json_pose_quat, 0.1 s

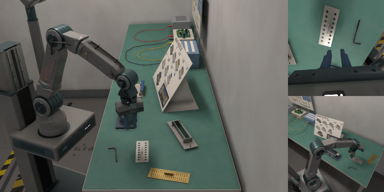R 535 -23 108, 0 0 -100, -70 -71 0, 24. Base. Camera 1124 -1031 909, -40 78 -49, 90 43 -5
{"arm": {"position": [0.535, -0.023, 0.108], "rotation": [0.001, 0.925, -0.379, -0.002], "gripper": 0.024}, "base": [0.000, 0.000, 0.000]}

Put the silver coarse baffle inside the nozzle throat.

{"arm": {"position": [0.567, -0.031, 0.078], "rotation": [-0.002, 0.882, -0.472, 0.003]}}
